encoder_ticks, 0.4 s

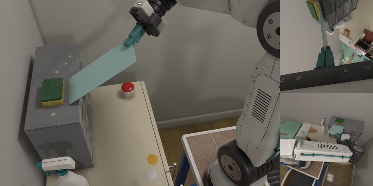R joints 73 1 108 57 99 -6, 530 -356 443, 69 56 -46, -56 0 -83, 1. Camera 615 264 903, -12 -66 -74, -98 19 0
2874,2064,3275,2692,3173,1975,1

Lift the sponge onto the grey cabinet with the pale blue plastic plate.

2930,2047,3285,2684,3229,1943,0
